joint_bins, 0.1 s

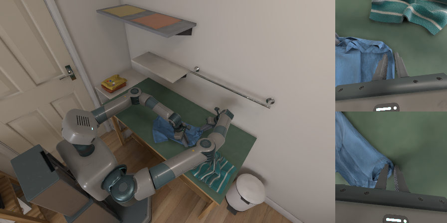R joints 93 25 -105 38 -49 86 -35, 780 -244 25, -12 45 -88, 67 -62 -41, 18. L joints 93 0 -95 89 -97 62 -157, 585 -228 22, 15 -39 -91, -93 -37 0, 22. Torso joints 536. Base. Camera 44 -499 995, 52 45 -73, 67 -75 2

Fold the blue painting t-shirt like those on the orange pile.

128 128 128 127 128 128 128 56 128 128 128 128 128 128 128 63 128 128 128 128
